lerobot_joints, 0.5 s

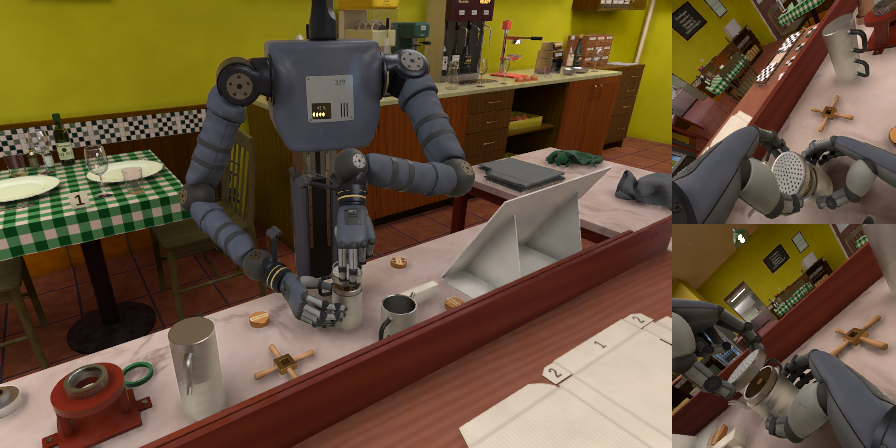R joints -5 27 -28 95 127 -9 -25, 479 -72 59, 26 94 -21, 96 -26 0, 56, tips 15 11 124, 21 82 126, 4 82 125, -12 79 122, -28 78 110. L joints 47 10 -69 103 17 -91 61, 487 -60 132, -1 0 -100, -98 20 2, 57, tips 15 -9 125, 24 -80 125, 6 -81 125, -10 -43 56, -22 -42 51. Torso joints 729. Base. Camera 1258 -274 611, -88 22 -42, 25 97 -1
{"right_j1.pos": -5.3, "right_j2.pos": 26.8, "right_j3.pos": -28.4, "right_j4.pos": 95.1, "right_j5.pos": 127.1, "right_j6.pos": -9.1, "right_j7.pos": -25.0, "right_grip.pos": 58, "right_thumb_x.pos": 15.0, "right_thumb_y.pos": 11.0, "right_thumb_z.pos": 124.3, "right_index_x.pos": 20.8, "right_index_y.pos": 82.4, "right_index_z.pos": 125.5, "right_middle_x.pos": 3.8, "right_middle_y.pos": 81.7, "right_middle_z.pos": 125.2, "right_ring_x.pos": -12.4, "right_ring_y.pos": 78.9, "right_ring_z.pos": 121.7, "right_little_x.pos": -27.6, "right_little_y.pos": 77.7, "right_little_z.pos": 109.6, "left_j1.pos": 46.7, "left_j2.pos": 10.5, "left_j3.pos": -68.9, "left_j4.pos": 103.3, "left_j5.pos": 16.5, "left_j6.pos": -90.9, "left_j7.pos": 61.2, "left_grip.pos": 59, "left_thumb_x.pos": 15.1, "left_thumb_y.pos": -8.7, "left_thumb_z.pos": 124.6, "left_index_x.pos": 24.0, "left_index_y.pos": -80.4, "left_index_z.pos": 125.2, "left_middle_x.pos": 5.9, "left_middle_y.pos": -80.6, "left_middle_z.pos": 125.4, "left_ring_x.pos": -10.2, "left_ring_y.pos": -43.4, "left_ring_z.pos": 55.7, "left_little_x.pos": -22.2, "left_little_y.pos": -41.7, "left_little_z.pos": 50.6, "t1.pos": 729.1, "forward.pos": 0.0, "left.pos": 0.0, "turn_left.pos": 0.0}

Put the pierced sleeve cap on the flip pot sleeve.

{"right_j1.pos": -5.2, "right_j2.pos": 26.8, "right_j3.pos": -28.5, "right_j4.pos": 95.2, "right_j5.pos": 127.1, "right_j6.pos": -9.0, "right_j7.pos": -25.0, "right_grip.pos": 43, "right_thumb_x.pos": 17.0, "right_thumb_y.pos": 38.2, "right_thumb_z.pos": 119.2, "right_index_x.pos": 20.6, "right_index_y.pos": 66.4, "right_index_z.pos": 123.4, "right_middle_x.pos": 3.9, "right_middle_y.pos": 73.7, "right_middle_z.pos": 124.0, "right_ring_x.pos": -12.3, "right_ring_y.pos": 76.0, "right_ring_z.pos": 121.5, "right_little_x.pos": -27.5, "right_little_y.pos": 78.4, "right_little_z.pos": 109.6, "left_j1.pos": 43.3, "left_j2.pos": -0.1, "left_j3.pos": -67.2, "left_j4.pos": 94.8, "left_j5.pos": 3.1, "left_j6.pos": -109.1, "left_j7.pos": 83.5, "left_grip.pos": 44, "left_thumb_x.pos": 16.5, "left_thumb_y.pos": -35.4, "left_thumb_z.pos": 120.7, "left_index_x.pos": 22.6, "left_index_y.pos": -67.3, "left_index_z.pos": 123.4, "left_middle_x.pos": 6.0, "left_middle_y.pos": -66.3, "left_middle_z.pos": 122.3, "left_ring_x.pos": -10.3, "left_ring_y.pos": -43.7, "left_ring_z.pos": 55.6, "left_little_x.pos": -21.9, "left_little_y.pos": -41.7, "left_little_z.pos": 50.5, "t1.pos": 729.3, "forward.pos": 0.1, "left.pos": 0.0, "turn_left.pos": 0.0}
